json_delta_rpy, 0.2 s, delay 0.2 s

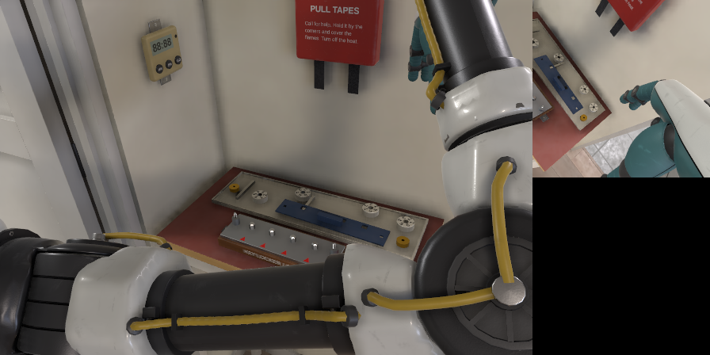R 333 -518 1309, -2 -1 -100, 100 3 -2, 96, tips 15 -12 123, 24 105 124, 6 106 125, -10 40 66, -21 39 59. Base. Camera -214 -405 1525, 82 16 -54, 15 -99 -6

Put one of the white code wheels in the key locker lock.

{"arm": {"position": {"x": 35.0, "y": 4.2, "z": -48.0}, "rotation": {"roll": -0.1, "pitch": -0.1, "yaw": 0.5}}}
